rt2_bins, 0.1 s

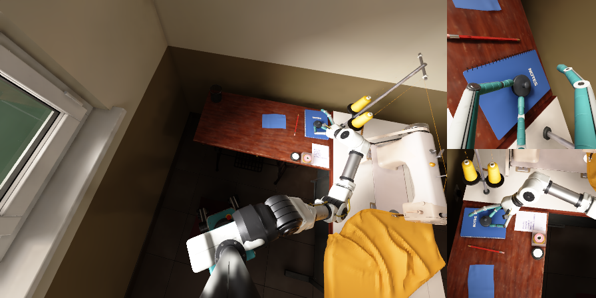R 419 -805 780, 63 -23 -75, 5 -94 33, 87, tips 0 -27 200, 83 48 200, -23 13 199. Base. Camera 122 -31 1765, 34 -12 -93, -34 -94 -1

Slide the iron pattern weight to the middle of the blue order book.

0 127 129 129 128 128 128 130 128 128 128 128 128 128 129 129 128 128 128 128
